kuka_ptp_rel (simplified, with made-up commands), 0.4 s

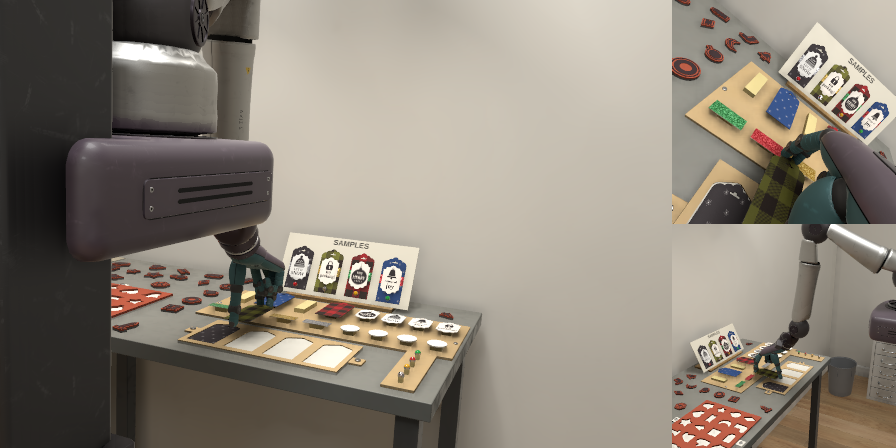R joints -18 66 2 107 25 -33 -8, 524 137 34, 3 -1 -100, 100 0 3, 95, tips 15 -9 124, 24 100 125, 6 101 125, -10 40 65, -21 39 58. Torso joints 833. Base. Camera -393 -373 348, 92 36 -15, 37 -93 6

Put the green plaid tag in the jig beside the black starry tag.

PTP_REL {A1 2.63, A2 2.20, A3 0.52, A4 4.17, A5 -4.68, A6 -6.02, A7 2.40}
GRIP(91.0)
